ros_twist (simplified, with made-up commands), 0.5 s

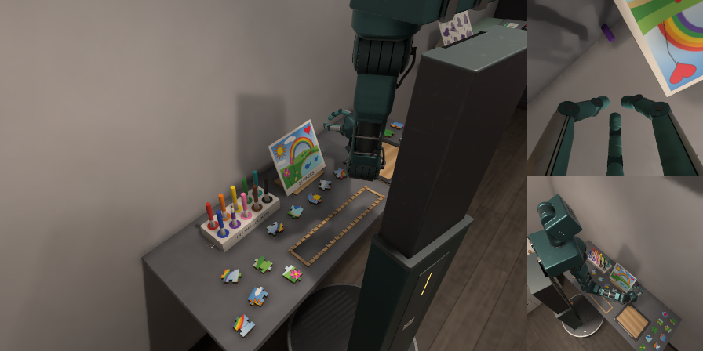R 475 -259 164, 95 12 -29, 21 45 87, 21, tips 0 -19 153, 16 9 153, -16 9 153. Base. Camera -367 570 873, 66 -39 -64, -55 -83 -7

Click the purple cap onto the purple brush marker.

twist: {linear: {x: 0.057, y: 0.028, z: -0.037}, angular: {x: -0.87, y: 0.41, z: 1.16}}
gripper: {position: 0.021}
thumb: {thumb_x: 0.000, thumb_y: 0.000, thumb_z: 0.000}
index: {index_x: 0.000, index_y: 0.000, index_z: 0.000}
middle: {middle_x: 0.000, middle_y: 0.000, middle_z: 0.000}
cmd_vel: {linear: {x: 0.000, y: 0.000}, angular: {z: 0.000}}
